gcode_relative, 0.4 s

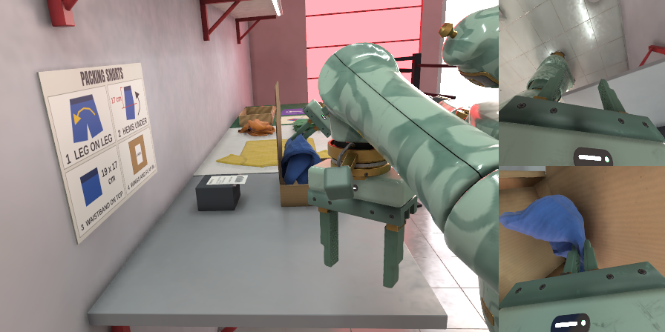R 559 -453 168, 77 8 -64, 63 7 77, 9. L 418 265 182, 0 1 -100, 87 -50 -1, 66. Base. Camera 447 677 435, 22 -93 -29, -98 -21 -7

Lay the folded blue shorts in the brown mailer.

T1 G91 G1 X-14.7 Y-4.9 Z-38.7 A-0.1 B1.3 C0.0 S4.7
